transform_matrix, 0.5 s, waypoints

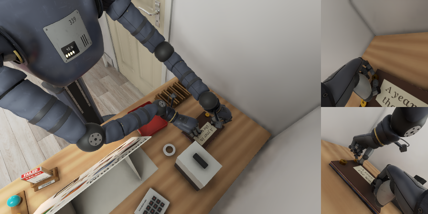R 571 122 21, 52 5 -85, 85 6 52, 0, tips 21 44 80, 17 51 125, 6 44 75, -10 40 66, -22 39 60. L 652 226 18, 0 0 -100, -79 -61 0, 7, tips 18 -31 107, 18 -63 109, 7 -44 67, -10 -40 60, -21 -40 54. Base. Camera 575 -278 743, -25 51 -82, 87 49 3
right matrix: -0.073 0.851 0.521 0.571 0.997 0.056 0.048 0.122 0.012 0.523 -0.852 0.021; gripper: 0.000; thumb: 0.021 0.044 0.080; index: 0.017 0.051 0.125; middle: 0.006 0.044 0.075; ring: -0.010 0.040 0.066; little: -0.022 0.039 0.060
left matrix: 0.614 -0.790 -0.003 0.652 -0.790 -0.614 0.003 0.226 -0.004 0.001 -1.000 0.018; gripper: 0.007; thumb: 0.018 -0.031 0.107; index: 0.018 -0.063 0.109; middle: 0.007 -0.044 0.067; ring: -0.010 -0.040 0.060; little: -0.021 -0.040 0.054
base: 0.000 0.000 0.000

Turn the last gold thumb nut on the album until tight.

right matrix: -0.069 0.864 0.498 0.571 0.998 0.059 0.036 0.118 0.002 0.500 -0.866 0.004; thumb: 0.021 0.045 0.080; index: 0.018 0.044 0.122; middle: 0.006 0.044 0.074
left matrix: -0.285 -0.959 -0.007 0.655 -0.959 0.285 -0.004 0.226 0.006 0.006 -1.000 0.013; gripper: 0.000; thumb: 0.019 -0.048 0.097; index: 0.022 -0.043 0.096; middle: 0.007 -0.045 0.063; ring: -0.010 -0.042 0.057; little: -0.021 -0.041 0.052
